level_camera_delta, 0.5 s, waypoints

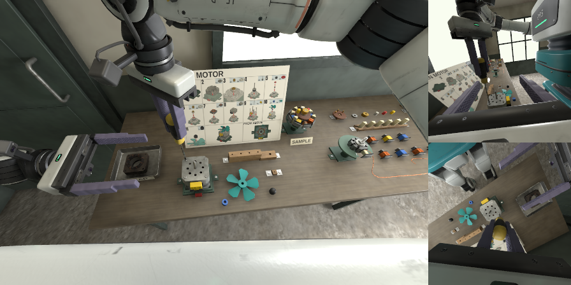R -97 296 256, 0 100 0, -83 0 56, 29. L -182 315 182, 99 6 11, 11 0 -99, 113. Base. Head -1 54. Camera 1353, 0 81 59, 100 0 0

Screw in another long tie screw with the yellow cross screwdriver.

R501500500500365500472 L500500500 B500500500
